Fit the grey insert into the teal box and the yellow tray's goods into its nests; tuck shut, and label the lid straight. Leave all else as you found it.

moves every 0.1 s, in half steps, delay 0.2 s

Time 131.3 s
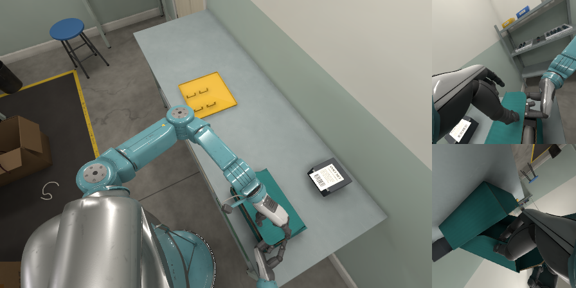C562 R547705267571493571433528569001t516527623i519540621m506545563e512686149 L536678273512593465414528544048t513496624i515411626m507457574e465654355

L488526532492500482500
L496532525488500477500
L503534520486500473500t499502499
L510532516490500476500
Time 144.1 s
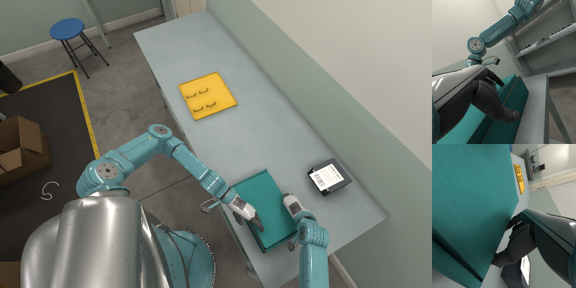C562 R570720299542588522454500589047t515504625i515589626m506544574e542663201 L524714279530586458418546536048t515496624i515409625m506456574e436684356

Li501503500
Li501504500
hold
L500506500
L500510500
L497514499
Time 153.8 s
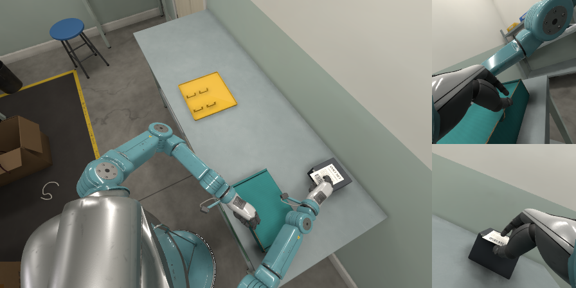C562 R597713321536569563570435531014t515527624i515568625m506543574e519686227 L523712279529586458418545536001t515465624i516441626m506457574e437683357

Rt500504500i500496500
Rt500504500i500496500
Rt500504500i500495500
Rt499504500i500495500
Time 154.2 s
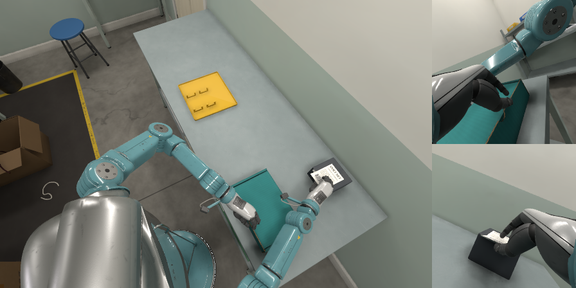C562 R597713321536569563570435531007t515531624i515563625m506543574e519686227 L523712279529586458418545536001t515465624i516441626m506457574e437683357

Rt500504500i501495500
Rt500504500i501495500
Rt500504500i500495500
Rt500504500i500495500
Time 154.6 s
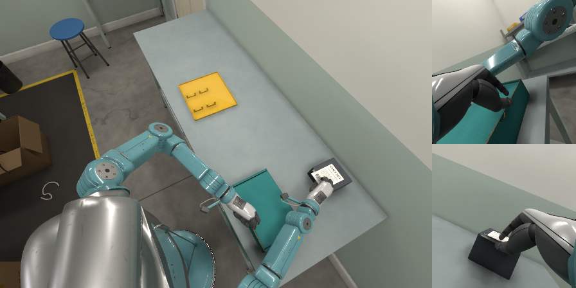C562 R597713321536569563570435531000t515536624i516557626m506543574e519686227 L523712279529586458418545536001t515465624i516441626m506457574e437683357

Rt500504500i501496500
Rt500505498i501493497
Rt502518492i504480491m500500498
Rt504529485i506470483m500500497
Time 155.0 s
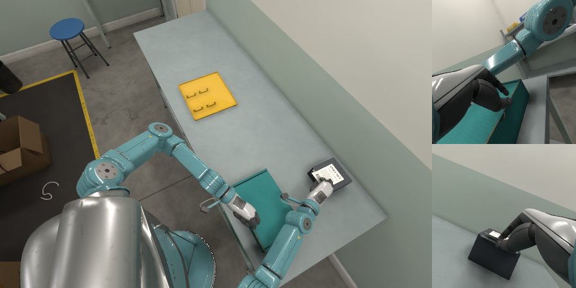C562 R597713321536569563570435531000t515539625i516554626m506543574e519686227 L523712279529586459418545536001t515465624i516441626m506457574e437683357

Rt504532483i507466480m500500497
Rm500500497
R497502499m500500497
R495500498m500500497e509498489
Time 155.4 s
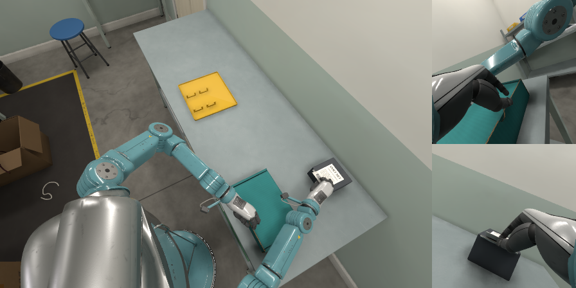C562 R597712321536569563570435531000t515542623i517552625m506544571e519686227 L524712279529586458418545536001t515465624i516441626m506457574e437683357

R495498498t505530483m500500497e510498486
hold
R497500499i507466479m500500497 L500500500
R498500501
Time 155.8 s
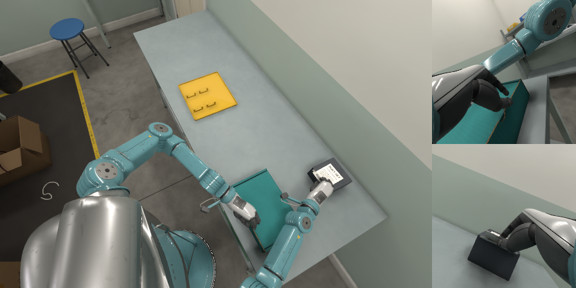C562 R597712321536569563570435531000t515543623i517552625m506544567e520686225 L523711279529586459418545536001t515465624i516441626m506457574e437683357

Rt504528484m500500497
hold
R500500500
Rm500501499
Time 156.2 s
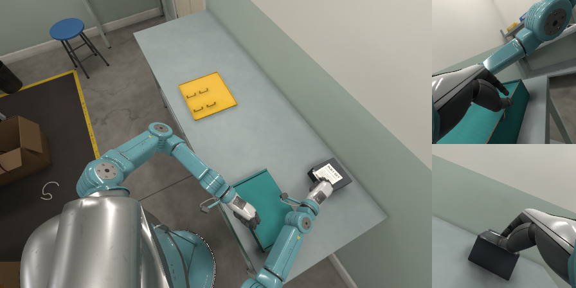C562 R596712321536569563570435531000t515544623i517552625m506544564e520686225 L524711279529586458418545536001t515465624i516441626m506457574e437683357

R502498499
R503494501
R503488503
R505482502
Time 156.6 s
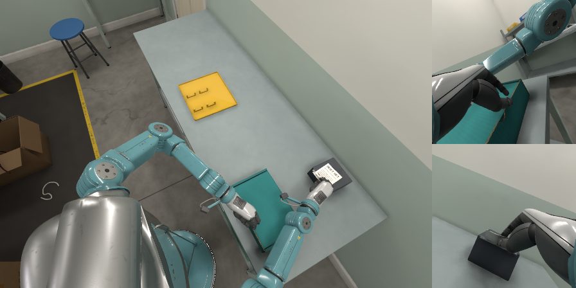C562 R596711321536569563570435531000t515544623i517552625m506545563e521686224 L524711279529586458418545536001t515465624i516441626m506457574e437683357

R510474503
R512470504
R513462506t505527485
R515458507
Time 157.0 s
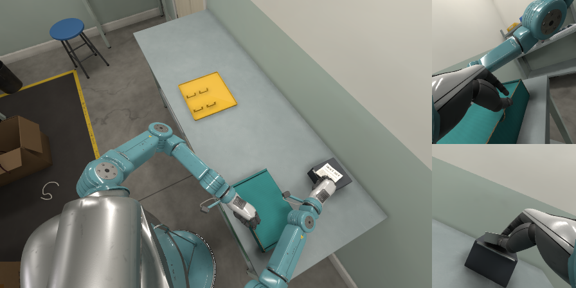C562 R598707321536569563570435531000t515544622i517552625m506545563e523684224 L524711279529586458418545536001t515465624i516441626m506457574e437683357

R518450509
R518446509
R515446507
R510450505
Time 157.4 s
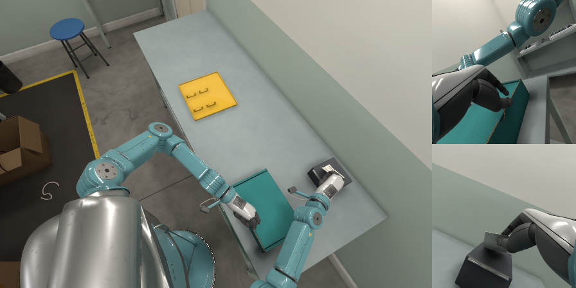C562 R601698323536569563570435531000t515544622i517552625m506545563e527678224 L524711279529586458418545536001t515465624i516441626m506457574e437683357

R505460502
R503472501
hold
R500496500
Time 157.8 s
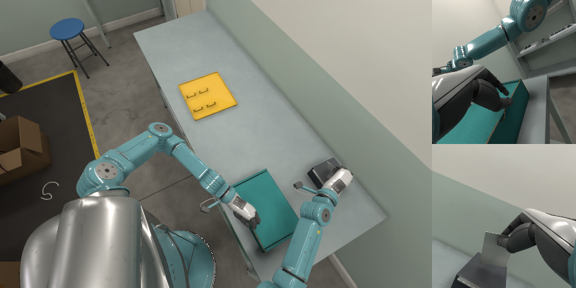C562 R603688324536569563570435531000t515544622i517552625m506545563e530672224 L524711279529586458418545536001t515465624i516441626m506457574e437683357

hold
hold
hold
R490498491 L499492509500498500500
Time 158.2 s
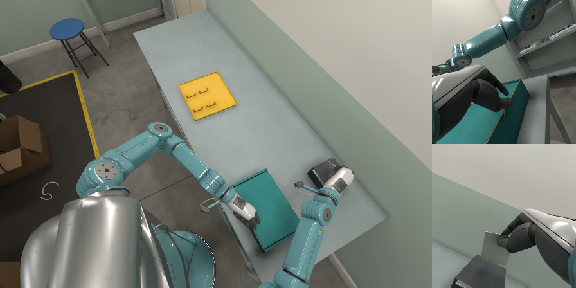C562 R603687324536569563570435531000t515544622i517552625m506545563e531671224 L524711279529586458418545536001t515465624i516441626m506457574e437683357

R480496479t506527486 L497482522500494500500
R471496470e510524450 L493472541501488502500
R467498467 L488464557501482502500
R468502469 L486458577500478500500
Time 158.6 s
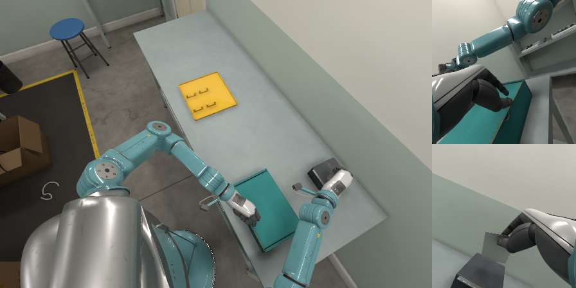C562 R600687321536569563570435531000t515544622i517552625m506545563e531674220 L523709282530586459417545533001t515465624i516441626m506457574e436682358

R474506475 L485458590500476500500
R485504486 L483466597501472502500
L483476597501472502500
R500500500 L485488592501474502500
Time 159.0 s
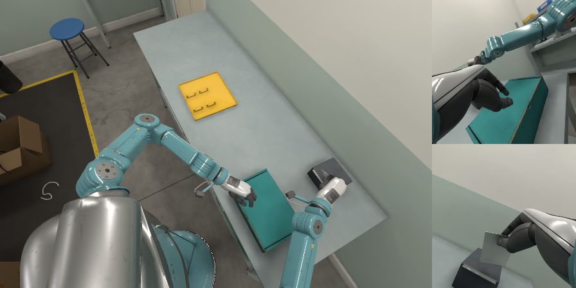C562 R594687315536569563570435531000t515544623i517552625m506545563e532679211 L521701299536586465413544520001t515465624i516441626m506457574e426676364

L487494579501478502500
L491500558501482502500
L494502538500488500500
L498504520
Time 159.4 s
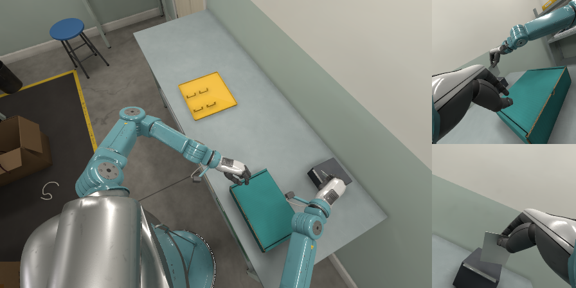C562 R594687315536569563570435531000t515544623i517552625m506545563e532679210 L518698317540587472410543504001t515465624i516441626m506457574e415670368

L500502506
hold
hold
B498503495
B490511482
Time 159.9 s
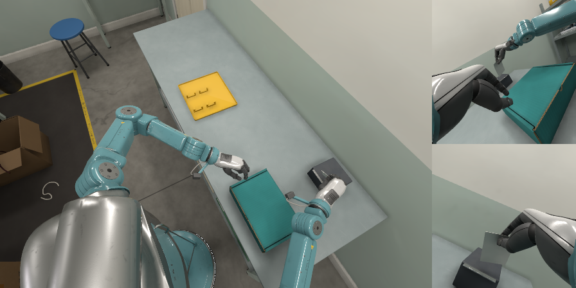C562 R594687315536569563570435531000t515544623i517552625m506545563e532679210 L517699321542587473410543500001t515465624i516441626m506457574e411669368

B481521464
R496496499500500500500 B474531449
B470536441
B469537440
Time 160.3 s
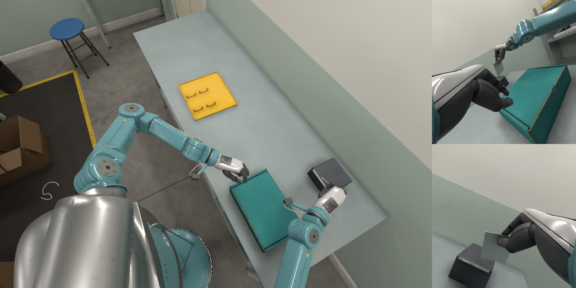C562 R592687305540569560572436526000t515544623i517552625m506545563e525679207 L516699316539587470410543507001t515465624i516441626m506457574e413669371

B472533447
B479524460
B489513478
hold
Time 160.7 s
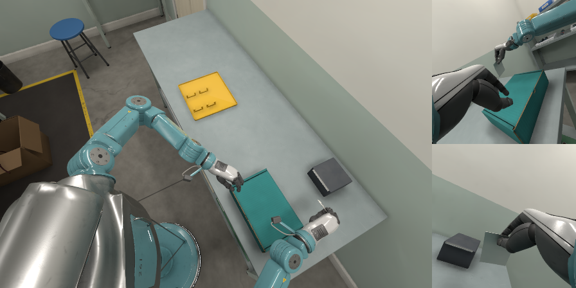C562 R583687285550569552575436513000t515544623i517552625m506545563e500679198 L510698309534587464413543522001t515465624i516441626m506457574e418669380

hold
hold
Rt507527486i508466478
hold
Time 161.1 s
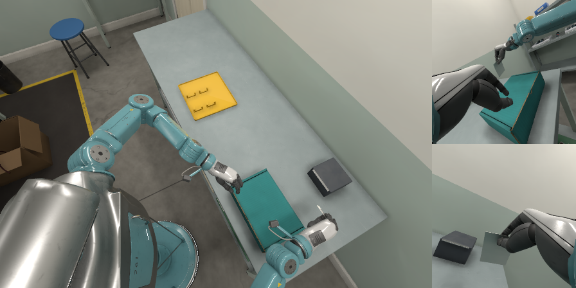C562 R582687282551569551576436512000t515544623i517552625m506545563e494679197 L510699308533587463413543524001t515465624i516441626m506457574e420669382

hold
R489502504497502497500 L510498503501498504500
R475504507495506493500 L522494507501494508500
R452508514495512487500 L539492510500488513500
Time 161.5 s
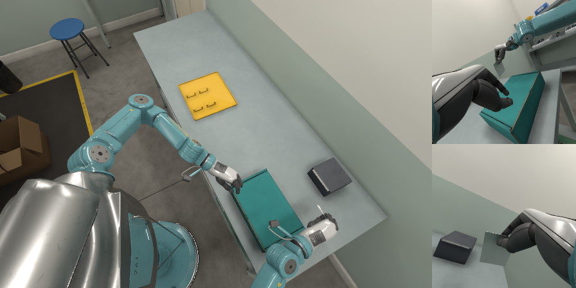C562 R582687282551569551576436512000t516543623i517551625m506545563e494679197 L510699308533587464413543524001t515465624i516441626m506457574e420669382

R434510518497516480500 L554492515500484519500
R412512522500514475500e442568516 L569496521500480525500
R402510523505510473500e434568510 L577500522501476527500
R400512522514502474500e429564503 L580508523501474527500
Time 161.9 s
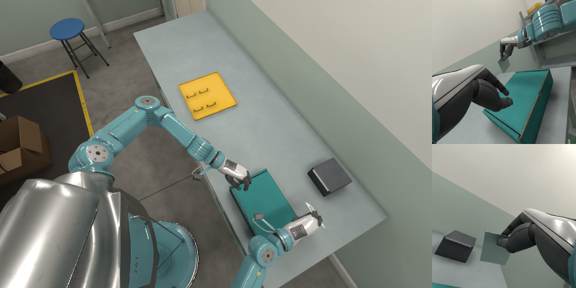C562 R571689285563564544569428507000t516543623i517551625m506545563e488688200 L518697311526591467407533516001t515465624i516441626m506457574e427669380

R406512522521494476500e431558496 L578516524499476528500
R417514518524484477500e439546487 L571522522498478524500
R429516514527480480500e451534481 L562524519496480520500
R440520510526476483500 L548520515499484515500
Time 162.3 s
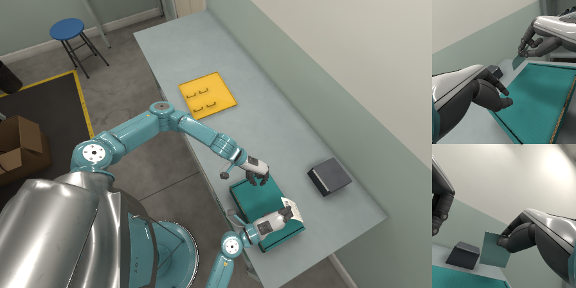C562 R551690290573547550555416499000t516543623i517551625m506545563e474701201 L534700315512594469401513500001t515465624i516441626m506457574e443669373

R448524509524474483500 L530516509499490509500
R458526508521476486500 L515508506499494504500
R470526506516480490500 L505504502
R480520505511486494500
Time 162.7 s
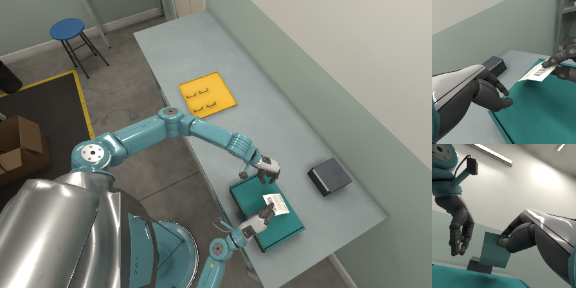C562 R539694293567528569545411492000t516543623i517551625m506545563e466706196 L543704318506595469401502490001t515465624i516441626m506457574e452669366

R490516501507492495500
hold
R500502500
hold
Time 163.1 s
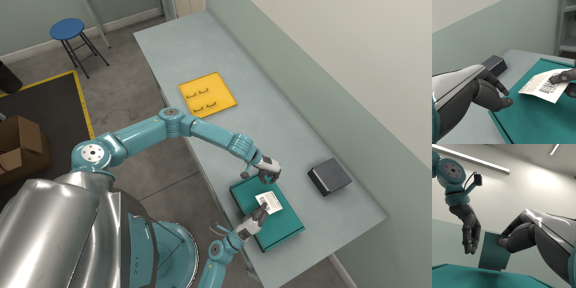C562 R535698294562520576541410489000t516543623i517551625m506545563e468705194 L543704318505595469401502489001t515465624i516441626m506457574e452669366

hold
R500504500498500501500
R500510500499500503500
R499520498497500503500 L499500498
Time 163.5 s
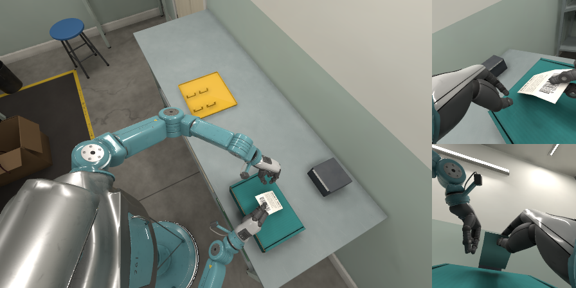C562 R535698294562520576541410490000t516543623i517551625m506545563e468705193 L543704318506595469401502489001t515465624i516441626m506457574e452669366

R497526499496500506500 L501500496
R495530498493498509500 L504500488
R495530498492498513500 L509500478
R494530496491500518500 L514502468
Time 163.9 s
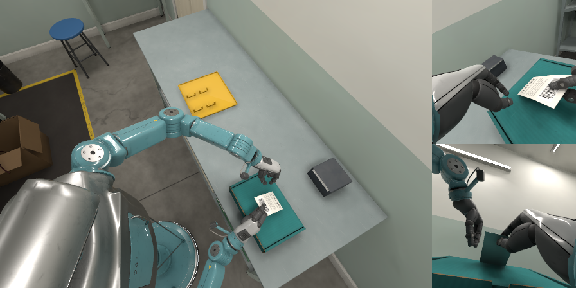C562 R535702293561524575544411492000t516543623i517551625m506545563e467705193 L543704317506595469401502489001t515465624i516441626m506457574e452669365

R492526496490500520500 L517502458
R494520496491500518500 L518502456
R495516498493500515500 L518502456500502500500
R496512499493500511500 L514508461
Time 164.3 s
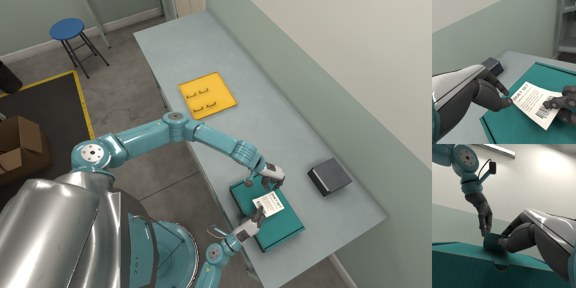C562 R533709293557536574555417498000t516543623i517551625m506545563e464707192 L546704310505595469401502489001t515465624i516441626m506457574e456670361

R498508501496500508500 L510512467
L505516479
L502520489
L500522494
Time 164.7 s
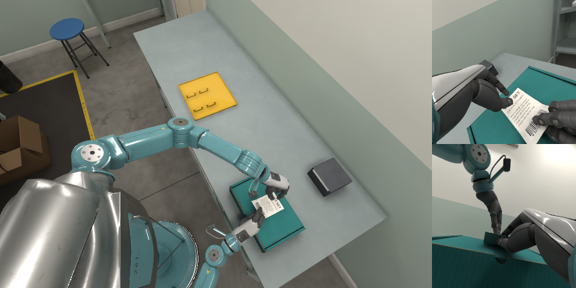C562 R533711292554543572561421501000t516543623i517551625m506545563e462708191 L549706302505595469401502490001t515465624i516441626m506457574e461671355

L499522498
L500518500
L500516500
L500514500
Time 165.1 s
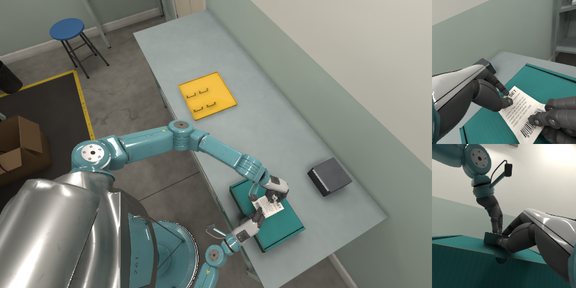C562 R533711292554543572561421501000t515543623i517551625m506545563e462708192 L549710301505595469401502490001t515465624i516441626m506457574e461673354

L498514501e497500503
L498514501
L500514500500500500500
L500514500
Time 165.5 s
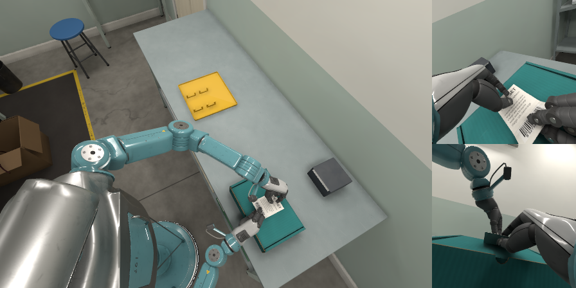C562 R533711292554543572561421501000t515543623i517551625m506545563e462708192 L549712301506595469401503490001t515465624i516441626m506457574e460674354

Li500499500
hold
Lt500500501
Li500499500
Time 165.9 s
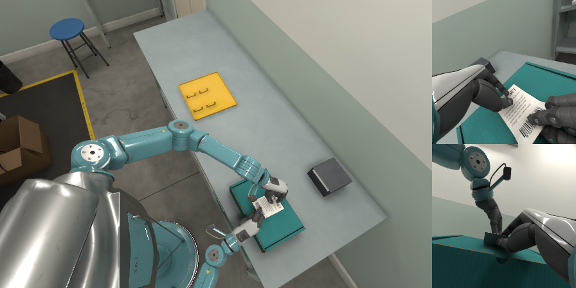C562 R533711292554543572561421501000t515543623i517551625m506545563e462708192 L549712301506595468401503490001t515465624i516442626m506457574e460673354

Rt504514494i504481491
Rt499500500i500499500
R502498499t500499500i500501500
R502500499t500498500i500501500
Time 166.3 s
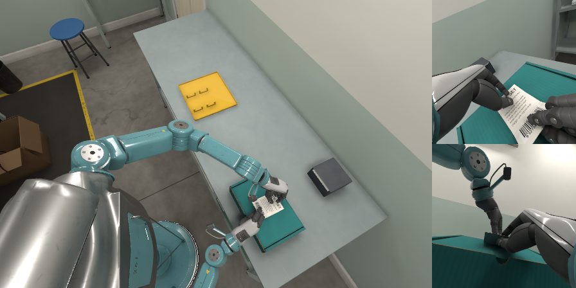C562 R532711292554543572561421501000t515543623i517552625m506545563e462708192 L549712301506595468401503490001t515465625i516441626m506457574e460673354

Rt501498500i500501499 Lt500501500
Rt501497500i500502500
Rt501492501i499508500m500499504
Rt500490501
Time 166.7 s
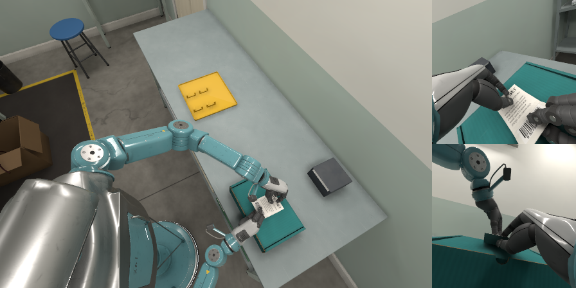C562 R532711292554543573561421501000t515540623i516554625m506545563e462708192 L549712301506595468401503490001t515465625i516441626m506457574e460673354

Rt500490501m500499508
Rt501492501
R501500502t502493501m500501504 Lt499501500
R503500501m500500502
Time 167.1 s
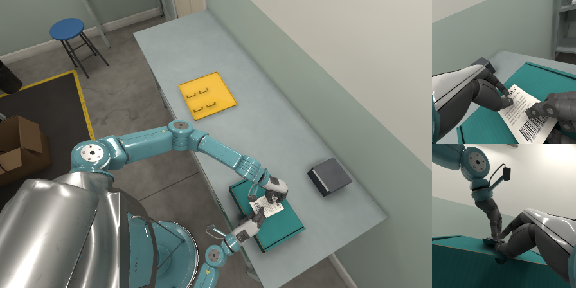C562 R533711292554542572561421501005t514532624i516561625m506543569e462708191 L549712301506595468401503490001t515465625i516441626m506457574e460673354

R503498501m500500502
R503498501m500500502
R500498500t502495501m500500502
R497498499t502496501
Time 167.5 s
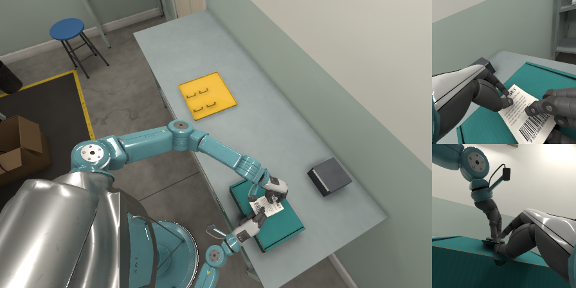C562 R533710292554543572561421501008t515530624i516562625m506543573e462708191 L549712301506595468401503490001t515465624i516441626m506457574e460673354

R493498498t502498501
R488498496
R483496493t503500501 Lt499500500
R477494489
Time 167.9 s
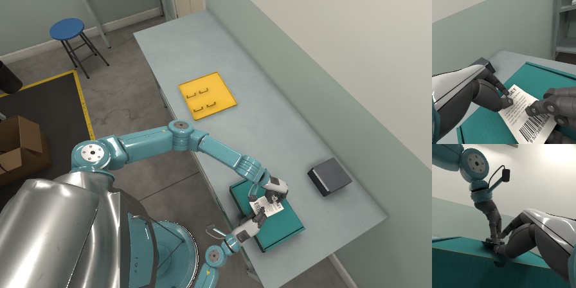C562 R532710292554543572561421501010t514528625i516562625m506543574e462708191 L549712301506595468401503490002t515466624i516441626m506457574e460673354

R478490484t500504500
R475486483t499504499 Lt498499500
R474480475 L501508502
R474472462t499502499 L498502501
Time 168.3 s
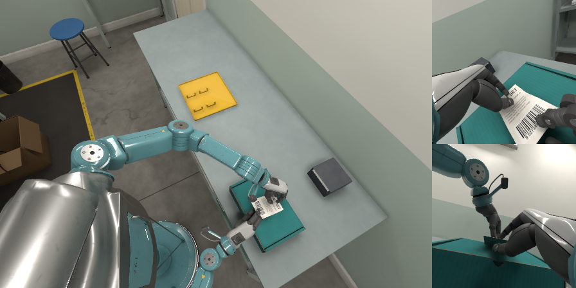C562 R528708290554543573561421501008t516529625i516562625m506543574e459709188 L549712301506595468401503490002t516466624i516441626m506457574e460673354

R478466448 L496494499t497499500
R485460438 L490484497t497499500
R487458432e503476429 L482480491t499500500
R490460436 L472484486t501500500
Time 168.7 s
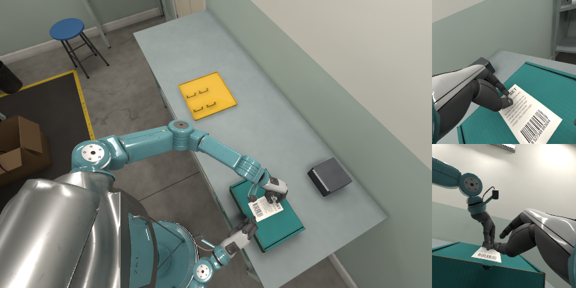C562 R522702281554543572561421501005t515532624i516562625m506543574e456709180 L548712301505595469401502490001t514465624i516441626m506457574e460673354

R494470447 L466494482
R496478463 L464504483
R497488480 L469512485t501500500
R499494492 L480518490
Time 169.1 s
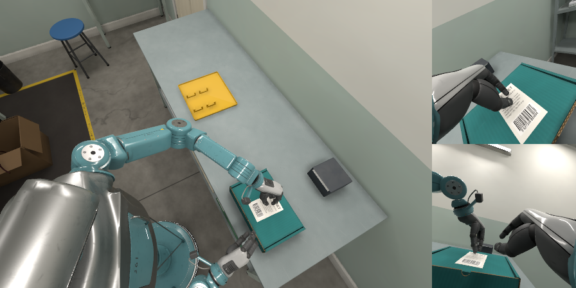C562 R520694268554543572561421501005t515532624i516562625m506543574e456704166 L542709298506595469401503490001t514465624i516441626m506457574e458674356

R501500497 L490520495
L497518497
L497514499
L500510500
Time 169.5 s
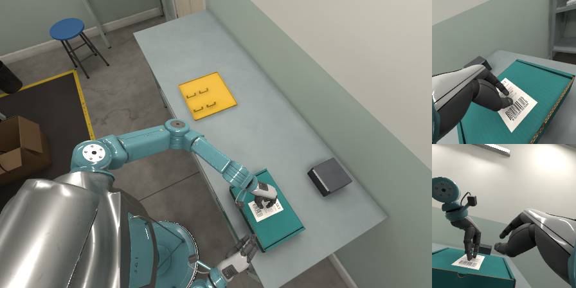C562 R520693267554543572561421501005t515532624i516562625m506543574e456703163 L539712296506595469401503490001t515465624i516441626m506457574e456676357

L500506500t500501500
L500498500
L497488497
L490478495
